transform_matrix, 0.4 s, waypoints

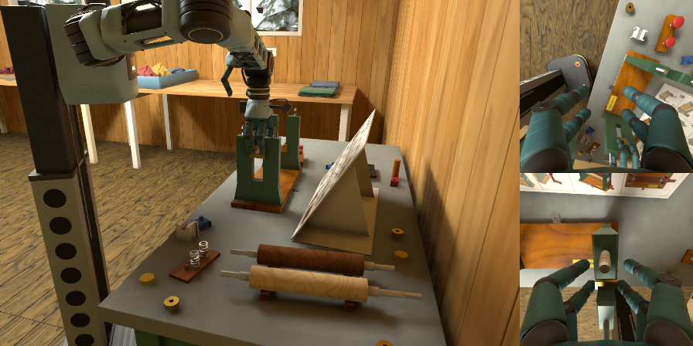R 452 -150 189, 0 0 -100, -49 -87 -1, 44, tips 19 -30 130, 19 31 130, -19 23 135, -19 -23 135. L 445 122 301, 0 0 -100, 98 -19 0, 44, tips 19 30 131, 19 -31 131, -19 -31 131, -19 30 131. Base. Camera 231 -1106 481, 21 91 -36, 97 -23 1
right matrix: 0.872 -0.489 0.004 0.452 -0.489 -0.872 0.005 -0.150 0.001 -0.006 -1.000 0.189; gripper: 0.044; thumb: 0.019 -0.030 0.130; index: 0.019 0.031 0.130; middle: -0.019 0.023 0.135; ring: -0.019 -0.023 0.135
left matrix: 0.194 0.981 0.001 0.445 0.981 -0.194 -0.002 0.122 -0.002 0.001 -1.000 0.301; gripper: 0.044; thumb: 0.019 0.030 0.131; index: 0.019 -0.031 0.131; middle: -0.019 -0.031 0.131; ring: -0.019 0.030 0.131
base: 0.000 0.000 0.000

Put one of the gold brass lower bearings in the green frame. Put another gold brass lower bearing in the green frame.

right matrix: 0.867 -0.489 0.092 0.450 -0.486 -0.872 -0.053 -0.149 0.106 0.001 -0.994 0.191; gripper: 0.041; thumb: 0.019 -0.028 0.131; index: 0.019 0.029 0.130; middle: -0.019 0.015 0.134; ring: -0.019 -0.015 0.134
left matrix: 0.194 0.981 0.001 0.445 0.981 -0.194 -0.002 0.122 -0.001 0.001 -1.000 0.301; gripper: 0.045; index: 0.019 -0.030 0.131; middle: -0.019 -0.030 0.131; ring: -0.019 0.031 0.131
